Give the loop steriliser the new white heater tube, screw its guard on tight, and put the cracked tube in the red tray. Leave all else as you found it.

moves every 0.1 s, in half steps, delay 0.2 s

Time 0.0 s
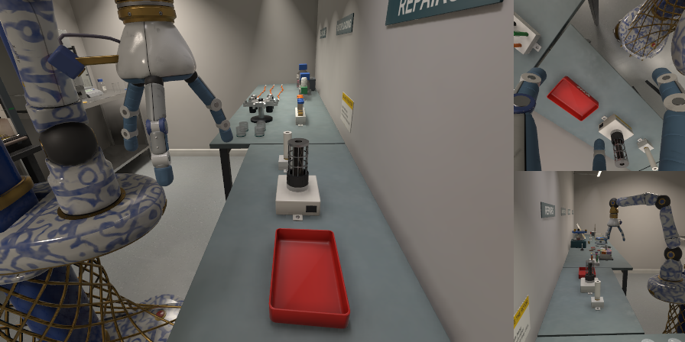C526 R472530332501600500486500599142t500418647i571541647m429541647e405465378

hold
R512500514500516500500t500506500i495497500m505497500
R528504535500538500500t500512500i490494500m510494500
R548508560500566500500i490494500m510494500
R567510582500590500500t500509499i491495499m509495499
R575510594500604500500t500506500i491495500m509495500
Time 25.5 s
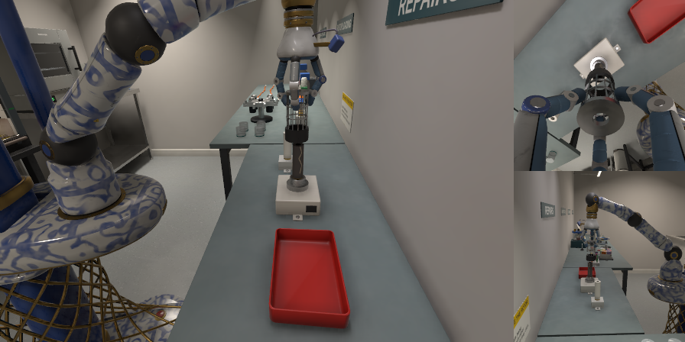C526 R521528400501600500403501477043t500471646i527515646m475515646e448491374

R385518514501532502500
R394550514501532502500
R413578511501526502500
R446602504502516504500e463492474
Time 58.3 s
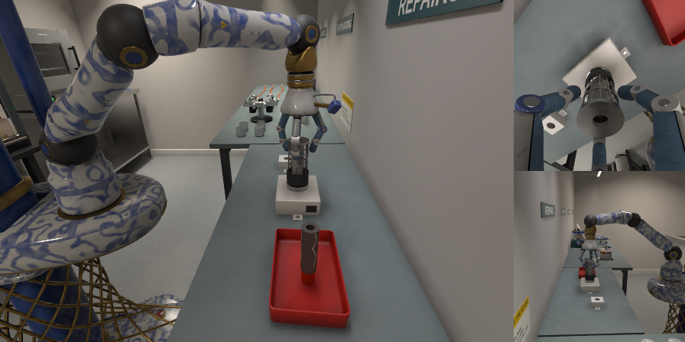C526 R525559399500600500404500472056t500464646i531518646m469518646e449495370

Rt500503500i498499500m502499500
R498500501500502500500t500505500i496498500m504498500
R500500500500504500500
R500498500500506500500t500505500i496498500m504498500
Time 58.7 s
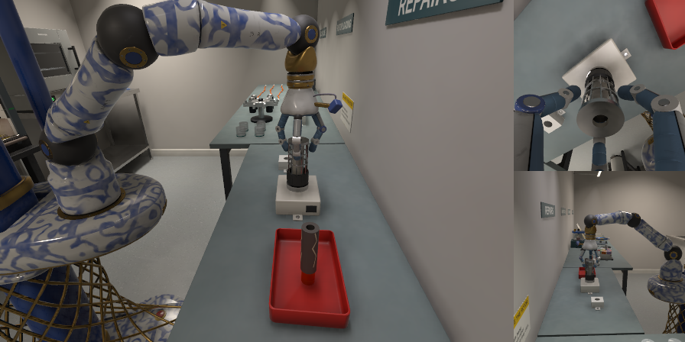C526 R525559399500600500404500471054t500465646i530518646m470517646e449494370

R500498500500506500500t500505500i501500500m499500500
R500500500500508500500t500505499i493496498m507496498
R500500500500510500500t500515494i480488491m520488491
R500500500500522500500t500524489i468482483m531482483
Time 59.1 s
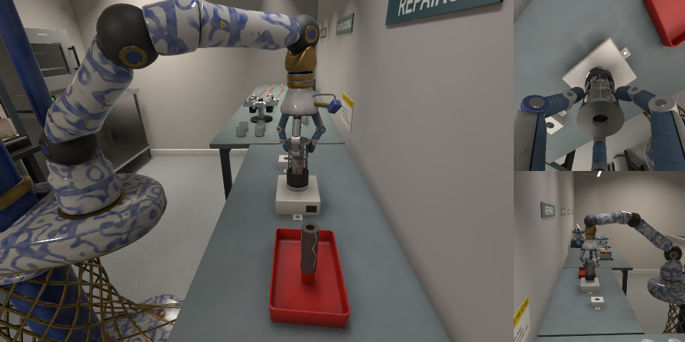C526 R525559399500600500403500475049t500469647i529517647m471517647e449494370

R500498500500540500500t500526487i466482480m532481481
R499498498500572500500t500525488i466483481
R498498501499602498500
R498498501499618498500t500524489e493486517
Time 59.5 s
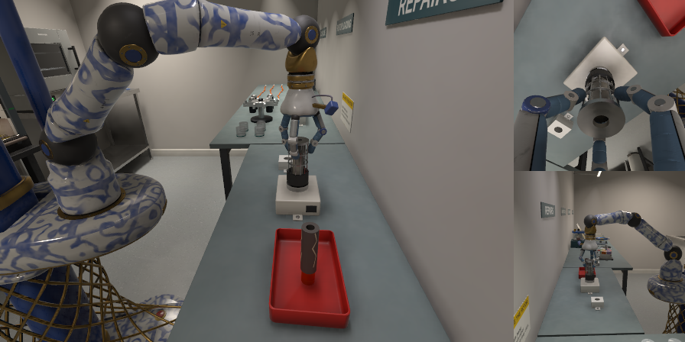C526 R525559399500600500400500499044t500472646i527515646m474516646e448493371

R498498501499620498500
R498498501500620500500
R499498503500620500500
R499496503499620498500
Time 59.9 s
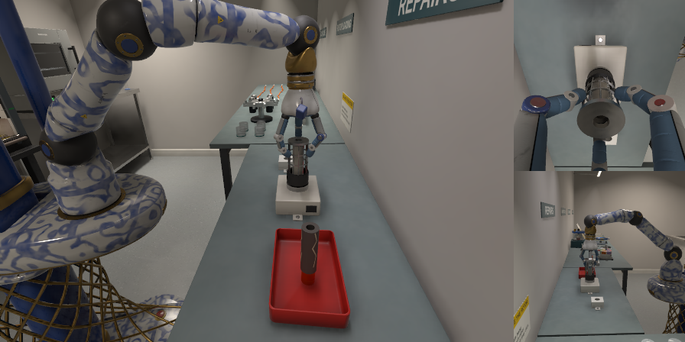C526 R525559399500600500434500575044t500472646i527515646m474515646e447490376

R499496503499618498500
R500498504499618498500
R500496504499620498500i466485481m531483482e499492519
R502496504500620500500
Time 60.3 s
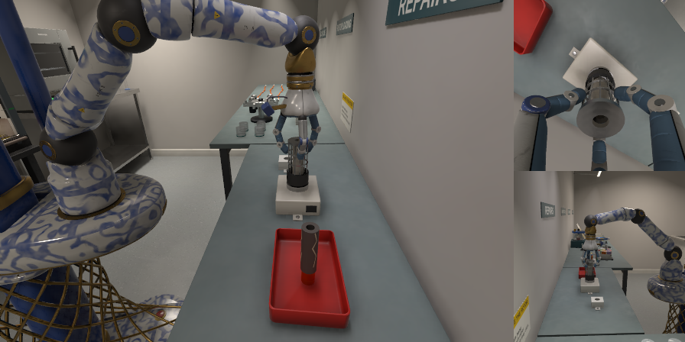C526 R524560399500600500518500598044t500471646i527514646m474515646e446487381

R502496504500620500500
R502496504499618498500
R504496503499620498500
R504496503499620498500
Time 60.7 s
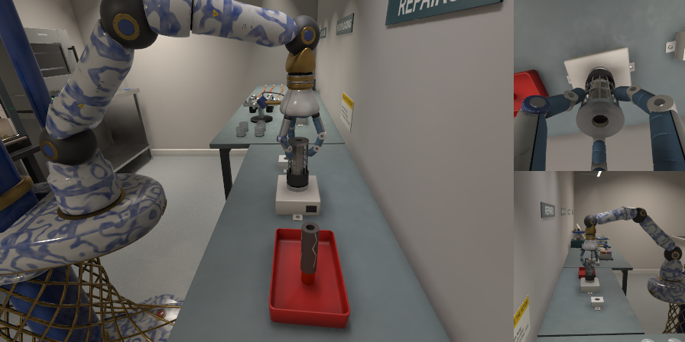C526 R524560399499600500588500547044t500471646i527514646m473515646e445486385

R504496503499618498500t500525488i467486482m532484482
R503496501499618498500
R503496501499620498500
R503496501497620499500
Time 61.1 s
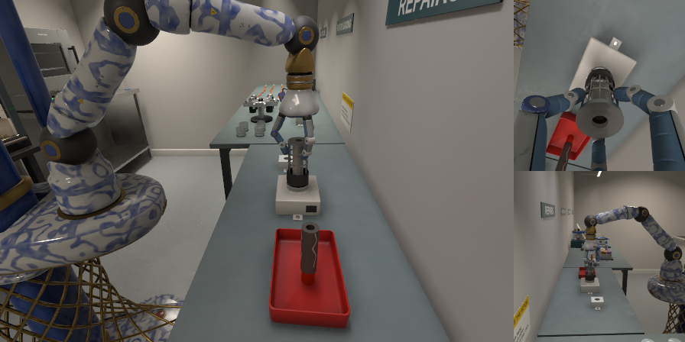C526 R524560400500600500592500462044t500471646i526514646m473514646e445485390

R502496499497620499500e501500515
R502496499499620498500
R502496499499620498500
R502496499500620500500
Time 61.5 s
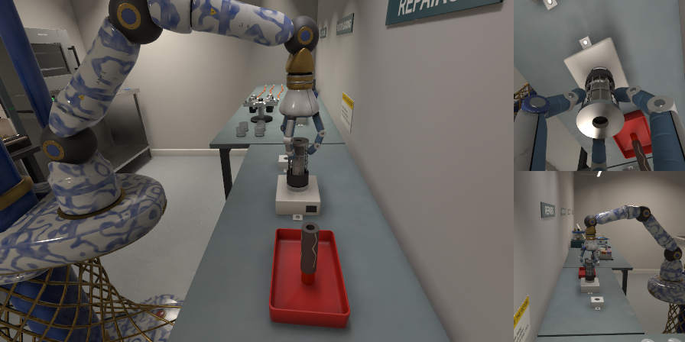C526 R524560400500600500527500404044t500471646i526515646m473515646e444484394

R501496497500618500500
R499496498499618498500
R499496498499620498500
R497496499499620498500
